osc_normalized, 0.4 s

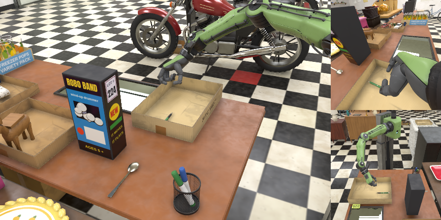R 426 -637 156, 27 53 -80, 79 -60 -13, 14, tips 17 26 106, 17 67 108, 7 44 74, -11 40 66. Camera 790 409 737, -26 -80 -54, -95 32 -2

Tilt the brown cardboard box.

[0.005, -0.002, -0.212, 0.000, 0.000, 0.000, 0.70, 0.000, 0.000, 0.000, 0.000, 0.000, 0.000, 0.000, 0.000, 0.000, 0.000, 0.000, 0.000]
